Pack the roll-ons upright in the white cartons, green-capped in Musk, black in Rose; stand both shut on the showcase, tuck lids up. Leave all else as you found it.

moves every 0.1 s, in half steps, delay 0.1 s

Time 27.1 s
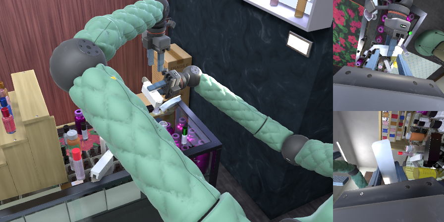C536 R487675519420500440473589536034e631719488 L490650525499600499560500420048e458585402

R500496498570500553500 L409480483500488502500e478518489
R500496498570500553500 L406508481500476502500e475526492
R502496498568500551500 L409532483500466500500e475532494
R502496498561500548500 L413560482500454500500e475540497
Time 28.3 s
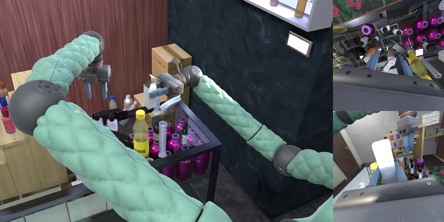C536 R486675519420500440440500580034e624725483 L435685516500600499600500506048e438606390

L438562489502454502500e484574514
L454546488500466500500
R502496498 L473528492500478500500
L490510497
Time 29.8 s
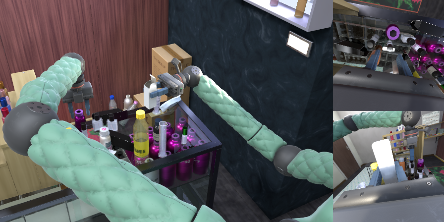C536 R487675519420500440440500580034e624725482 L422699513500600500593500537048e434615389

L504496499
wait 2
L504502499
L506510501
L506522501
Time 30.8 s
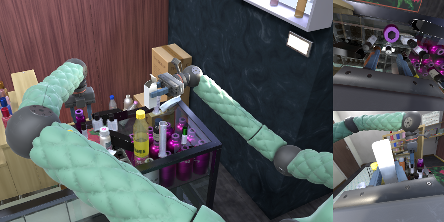C536 R487675519420500440440500580034e624725483 L422707514500600500593500537048e435619391

L504516497
L504504497
hold
hold
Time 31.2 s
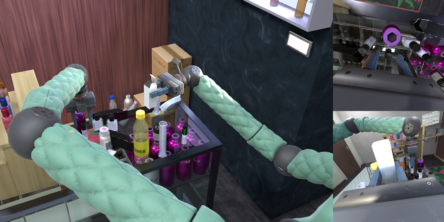C536 R487675519420500440440500580034e624725483 L423711514500600500593500537048e435620391

L502496500500500502466
hold
hold
hold
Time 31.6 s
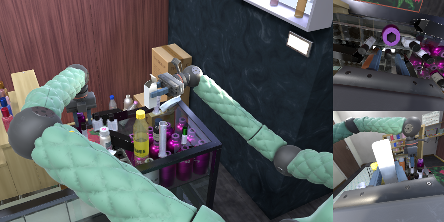C536 R487675519420500440440500580034e624725483 L423711514499600500593501537020e435620391

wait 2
L502494498500500500493
hold
L502496498500500500504
L504496499
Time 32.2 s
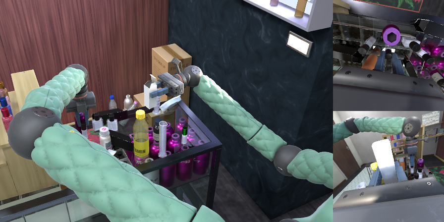C536 R487675519420500440440500580034e624725483 L423711514500600500593500537020e435620391

hold
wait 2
L502484498
L502472498
L504450497
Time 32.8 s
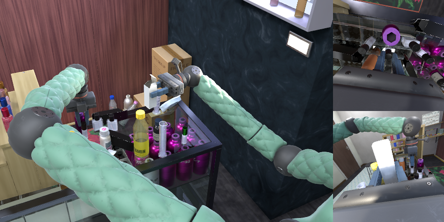C536 R487675519420500440440500580034e624725483 L423709514500600500593500537020e435619391

L506432497500498500500e512488514
L516412498e516472514
L530404498500496500500e518466514
L550404499500494500500
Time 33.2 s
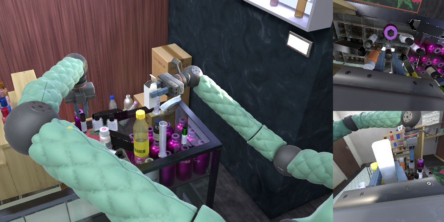C536 R487675519420500440440500580034e624725483 L425695514500600500592500538020e436611388

L568408496500490500500
L582414496500488500500e522464515
L592416495500488500500e527458516
L598414496500488500500e529458520
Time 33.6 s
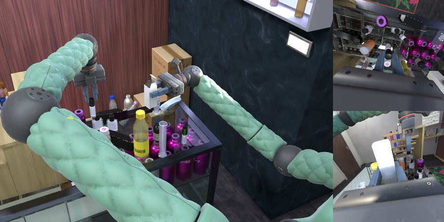C536 R487675519420500440440500580034e624725483 L439677514500600500589500545020e439600386

L596418494500488500500e527466520
L596416494500486498500e531464522
L596418494500486498500e534464525
L595420499500488500500e537466529
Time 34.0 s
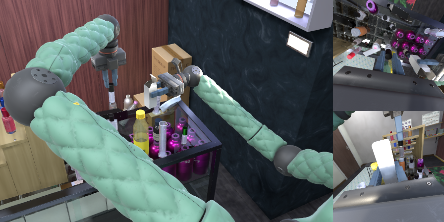C536 R487675519420500440440500580034e624725483 L458660513500600501585500553020e444589386

L595424501500488500500e539468531
L583438504500490500500e537476535
L568452506500494498500e533486536
L548470509500496500500
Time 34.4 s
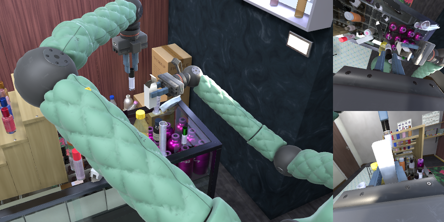C536 R487675519420499440440500580034e624725483 L476646514500600501580500559020e450581389

R502498498 L531484508
L517494504
hold
hold
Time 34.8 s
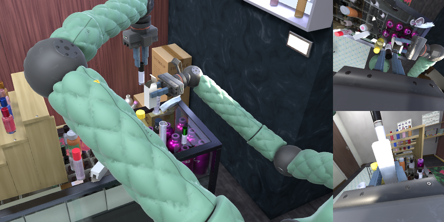C536 R487675519420500440440500580034e624725483 L482644515500600500579500561020e452580391

hold
L504496499
hold
hold
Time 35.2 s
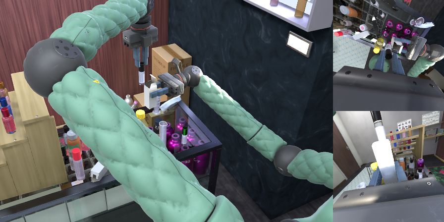C536 R487675519420500440440500580034e624725483 L482644515500600501580500561020e452580391

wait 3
L502496498
hold
L502498498
hold
hold
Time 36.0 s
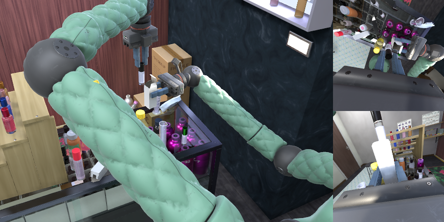C536 R487675519420500440440500580034e624725483 L482644515500600501580500561020e452580391

hold
L515504504498500498500
L526510510498502498500
L531510516
L527502516
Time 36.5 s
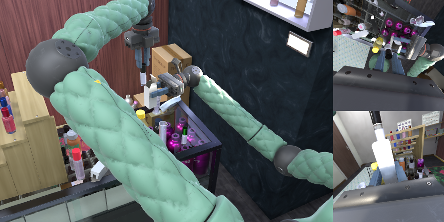C536 R487675519420500440440500580034e624725483 L485646517501600499580500560020e454581394

L527498516
L526496514e523510537
L523498509e523506533
L521496503e516510528
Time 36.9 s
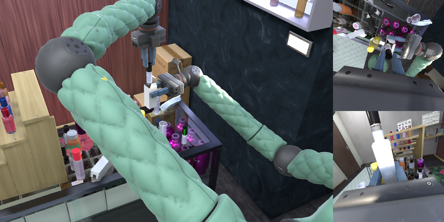C536 R487675519420500440440500580034e624725483 L489646520501600499580500560020e457580397

L519496505e514516530
L516496510
L506498511
L493498507
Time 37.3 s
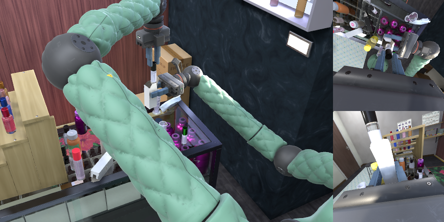C536 R487675519420500440440500580034e624725482 L493646522500600499580500560020e459581400

L485498496
L484498486
L490504483
L498514486
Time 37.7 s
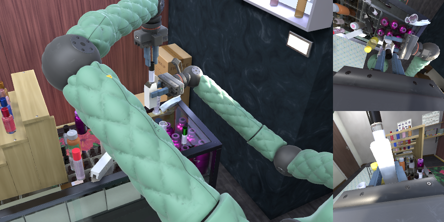C536 R487675519420500440440500580034e624725483 L489647521501600500580500560020e457582398

L503532493500500500500e498524516
L504546497502500498500e494532517
L502552498503500495500e488538516
L499552496503500495500e486540514
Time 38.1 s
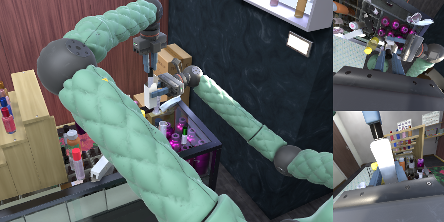C536 R487675519420499440440500580034e624725483 L489655520502600500580499560020e454585398

L501548496505500493500e486540514
L502540498505500493500
L502528498
L504518499
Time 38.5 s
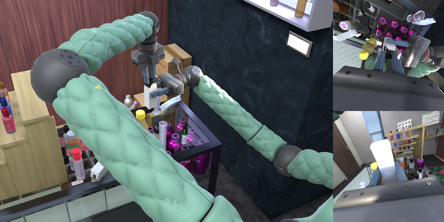C536 R487675519420500440440500580034e624725483 L489665520506600503580493560020e451590397

L504508499
L504500499500500500510
L502496498502500500505
L502496498
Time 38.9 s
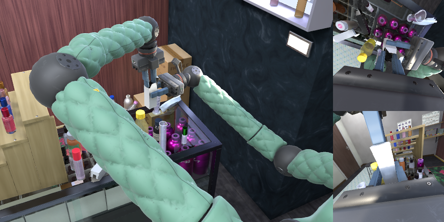C536 R487675519420500440440500580034e624725483 L489667520506600504580493560020e450591397

hold
hold
hold
hold
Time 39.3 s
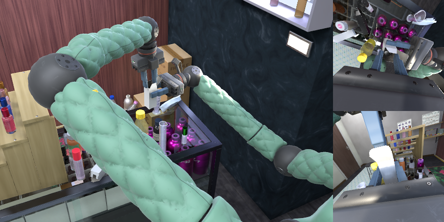C536 R487675519420500440440500580034e624725483 L489667520506600504580492560026e450591397

hold
L502494498498500502500
L502482498495500507500
L500470500492504511500
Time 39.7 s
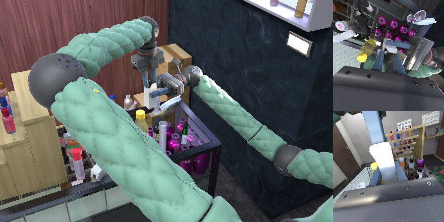C536 R487675519420500440440500580034e624725483 L489666520505600503580494560025e451590397

L500472498494534511500e522504529
L501484496497568505500e505522523
L499492496500596500500e493538519
L498496498500610500523e491544520
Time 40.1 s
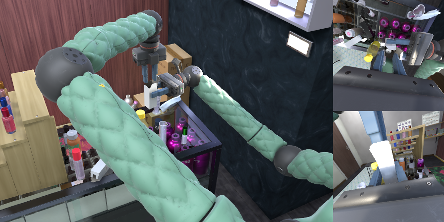C536 R487675519420499440440500580034e624725483 L489662520500600499595500532025e452590399

L502500498500616500500
L502500500500616500500e491546520
L502500498500614500500e495540519
L504498497500608500504
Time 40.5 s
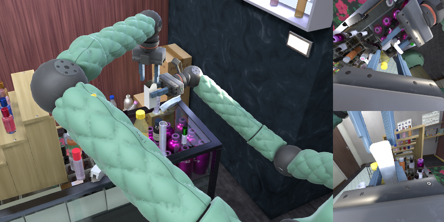C536 R487675519420500440440500580034e624725482 L488662520500600499587500451048e449597399

L504498497500570500500
L502498500500528500500
L504508499e508512517
L504520499e507516517
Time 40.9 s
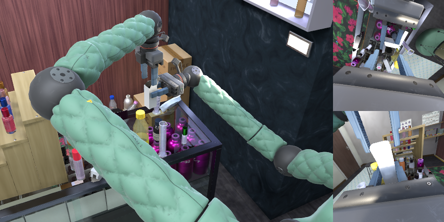C536 R487675519420500440440500580034e624725483 L488663520500600499560500420052e448600400

L504518497
L502508498500498500460
L502500500500500500460
L504496499500500500460
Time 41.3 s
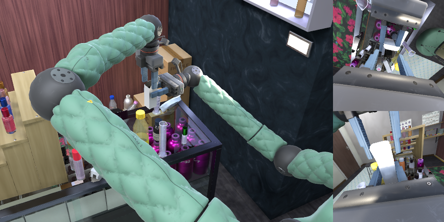C536 R487675519420500440440500580034e624725482 L488667520500600499560499420052e447601400

L504496497500500500460
hold
hold
hold
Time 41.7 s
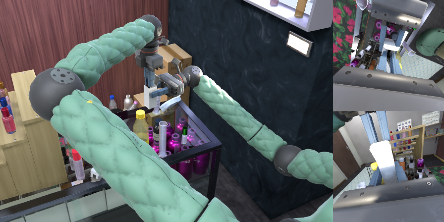C536 R487675519420500440440500580034e624725482 L488666520500600499560499420009e447601400

L502502500
L504508499
hold
hold
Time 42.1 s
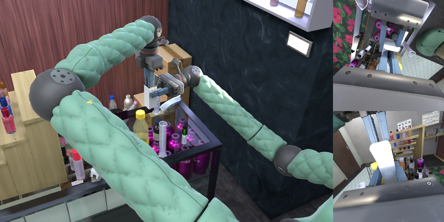C536 R487675519420500440440500580034e624725482 L488668520500600499560499420009e447601400

hold
L502496498
L502488498
L502478500
L504474499
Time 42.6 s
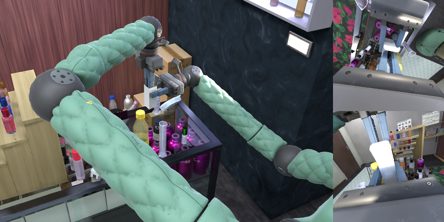C536 R487675519420500440440500580034e624725482 L488667520500600499560499420009e447601400

L504478499500500500540
L504486499500500500540
L502492500500500500540
L502496500500500500540
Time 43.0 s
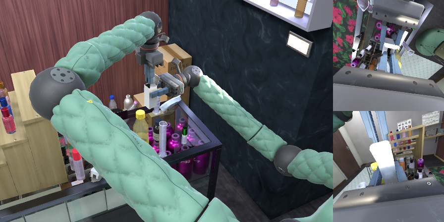C536 R487675519420500440440500580034e624725482 L489663520500600499560499420025e447600400

L502498498500500500534
hold
hold
hold
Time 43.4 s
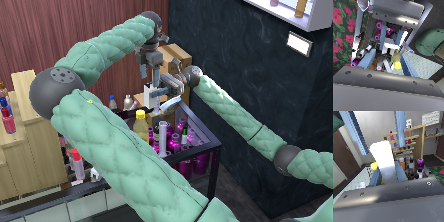C536 R487675519420500440440500580034e624725482 L489664520500600499560499420070e447600400

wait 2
L508494503500464502500e519496520
L513492506500428502500e525488523
L515492508500404500500e525486523
L511496505500392500500e523488521
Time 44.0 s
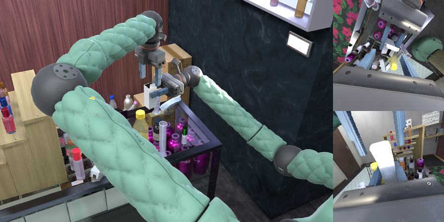C536 R487675519420500440440500580034e624725483 L490663521500600499583500444070e450596401

L508496503500386502500e525484521
L508498501500384502500e527484520
L508496503500382500500e529482520
L507496503502394498460e523488517
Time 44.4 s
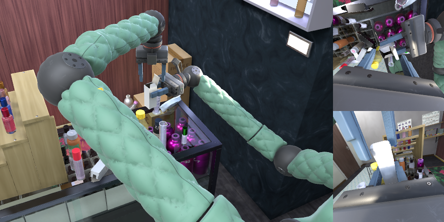C536 R487675519420500440440500580034e624725483 L491663522500600499597500523070e454590401

L506496501508432487460
L506498499517472475460
L499500496522494469500
L500498498524500468468
